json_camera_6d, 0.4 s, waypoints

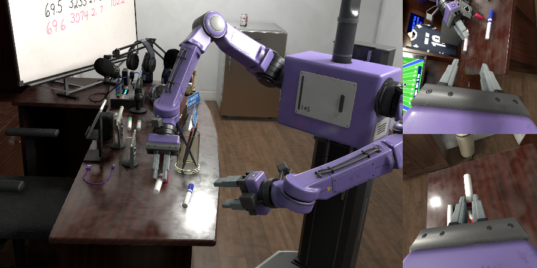R -119 122 1335, -7 93 -37, -100 -6 2, 16. L 58 147 1157, -75 8 65, 34 90 28, 51. Camera 690, 5 -93 -36
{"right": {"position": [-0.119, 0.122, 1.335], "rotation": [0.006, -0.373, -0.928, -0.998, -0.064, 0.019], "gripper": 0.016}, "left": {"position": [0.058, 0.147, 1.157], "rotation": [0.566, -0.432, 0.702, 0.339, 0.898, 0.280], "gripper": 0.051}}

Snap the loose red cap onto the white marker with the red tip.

{"right": {"position": [-0.022, 0.143, 1.258], "rotation": [-0.322, -0.422, -0.847, -0.870, -0.220, 0.441], "gripper": 0.000}, "left": {"position": [0.037, 0.165, 1.164], "rotation": [0.631, -0.287, 0.721, 0.261, 0.953, 0.151], "gripper": 0.048}}
